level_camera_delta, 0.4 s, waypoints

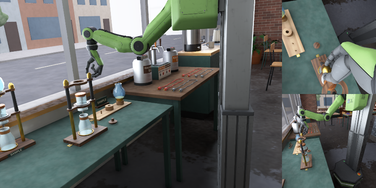R -305 244 1336, -60 80 1, 80 60 4, 21, tips 16 29 124, 24 63 125, 6 66 125, -10 41 63. Base. Camera 595, -2 28 96, 100 7 0

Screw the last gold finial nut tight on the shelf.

R498502498499511500485t501505499i500499500m500496499r500500500 B500500500
